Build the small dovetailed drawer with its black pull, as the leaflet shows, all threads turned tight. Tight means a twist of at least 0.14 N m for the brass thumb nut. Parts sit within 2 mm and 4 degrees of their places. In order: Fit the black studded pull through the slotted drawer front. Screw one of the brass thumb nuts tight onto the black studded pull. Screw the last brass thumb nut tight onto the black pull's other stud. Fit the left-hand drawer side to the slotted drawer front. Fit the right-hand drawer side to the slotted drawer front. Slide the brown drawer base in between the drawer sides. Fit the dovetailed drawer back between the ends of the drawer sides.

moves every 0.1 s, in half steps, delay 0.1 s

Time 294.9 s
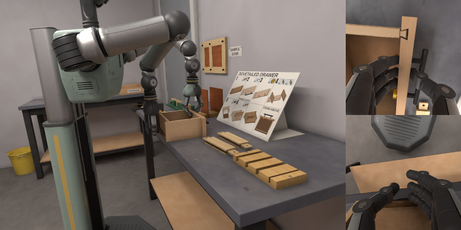C513 R473579512500600500475500597012t500484645i523514647m500514647r477515647e505469459 L522563535494600497596506526012t500517644i523487646m500487646r477487646e500461598

R506502502
R506500502
R506500500
R506498500
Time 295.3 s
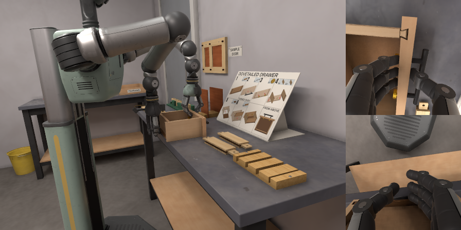C513 R475579513500600500475500597012t500484645i523514647m500514647r477515647e505470459 L522563535494600497596506526012t500517644i523487646m500487646r477487646e500461598

R506498500
hold
hold
hold
R487498494 Lt500488496i500507498m500507498r500506498
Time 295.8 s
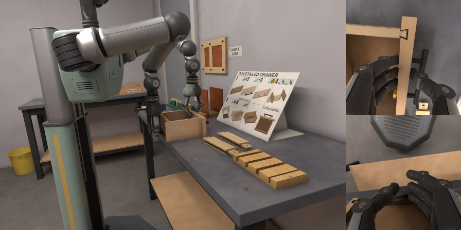C513 R475579513500600500474500597012t500484645i523514647m500514647r477515647e505470458 L522563535494600497596506526012t500517644i523487646m500487646r477487646e500461598

R475494492t500498500i500502500m500501500r500501500 Lt500501500i500501500m500501500r500501500
R473478491t500495500i500505500m500505500r500505500 Li500499500m500499500r500499500
R479456493t500493500i500507500m500507500r500506500 L498500499
R489430494t500495500e487448488 Lt500500499i500499500m500499500r500499500
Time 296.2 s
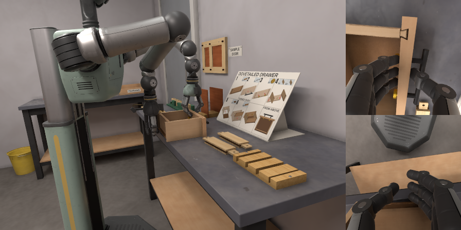C513 R472577512500600500475500597015t500483645i523516647m500515647r477516647e505469458 L522563535494600497596506526015t500519645i523486646m500486646r477486646e500461598

R495410496 Lt500501500i500499500m500499500r500499500
R499400497 Lt500505500i500495500m500495500r500495500
R499404497498500499500 L499494497t500508500i500492500m500491500r500491500
R498422499 L498474499t500507500m500493500r500493500
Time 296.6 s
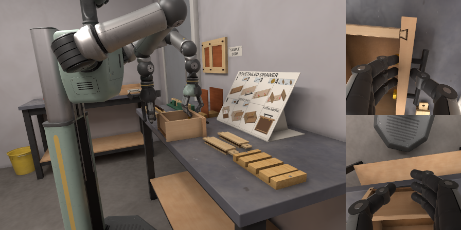C513 R471560512500600500475500597025t500478645i523521647m500521647r477521647e502456454 L522563535494600497596506526019t500520644i523484646m500484646r477484646e500461598

R496446499 L497452501t500503500
R496470499 L499438510e480464510
R499490497 L499430523e473460519
L500416538e459446525
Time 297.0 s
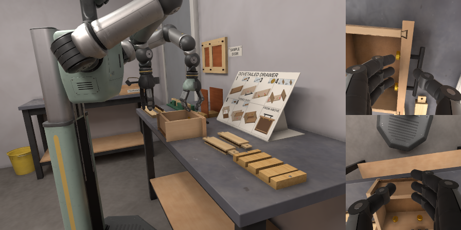C513 R470547511500600499475501597026t500478645i523521647m500521647r477521647e499449450 L522555536494600497596506526031t500526644i523477646m500477646r477477646e497456599

L501408549e447436527
L501422544e455452521
L500442532502500501500e467464511
L500470515e483478501
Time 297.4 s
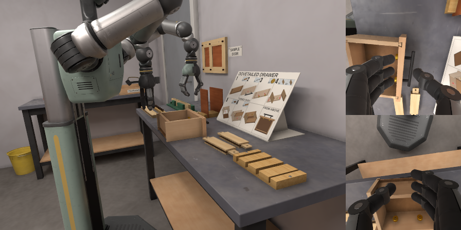C513 R471547512500600499475501597026t500478645i523521647m500521647r477521647e499448450 L523537545495600497596506526031t500526644i523477646m500477646r477477647e486445606

hold
L498498499
hold
hold
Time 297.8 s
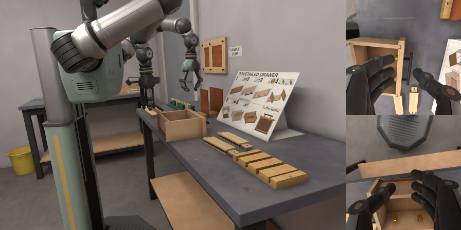C513 R471547511500600499475501597026t500478645i523521647m500521647r477521647e499449450 L523533548494600497596506526031t500526644i523477646m500477646r477477647e484442606

hold
L497498495
L498498493
hold
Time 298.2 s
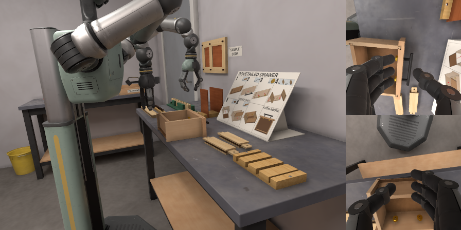C513 R471547512500600499475501597026t500478645i523521647m500521647r477521647e499449450 L523533548494600497596506526031t500526644i523477646m500477646r477477646e484442606

hold
hold
hold
L497498497
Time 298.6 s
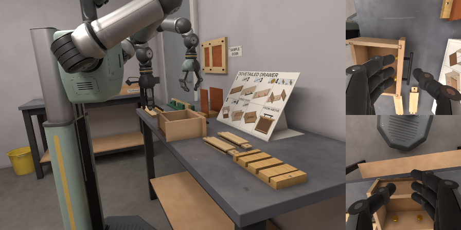C513 R471547512500600499475501597026t500478645i523521647m500521647r477521647e499449450 L523533547494600497596506526031t500526644i523477646m500477646r477477647e484442606

hold
hold
hold
hold
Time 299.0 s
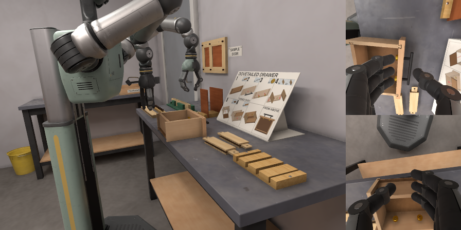C513 R471547512500600499475501597026t500478645i523521647m500521647r477521647e499449450 L522533547494600497596506526031t500526644i523477646m500477646r477477647e484442606

done
